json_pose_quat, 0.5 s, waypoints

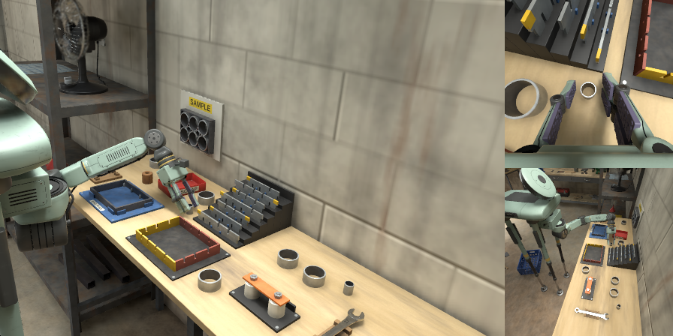R 708 69 30, 15 -62 -77, -97 -24 0, 42. Camera -44 -997 697, 65 67 -37, 74 -67 7
{"arm": {"position": [0.708, 0.069, 0.030], "rotation": [0.208, 0.740, -0.582, 0.265], "gripper": 0.042}}

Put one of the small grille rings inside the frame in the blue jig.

{"arm": {"gripper": 0.002}}
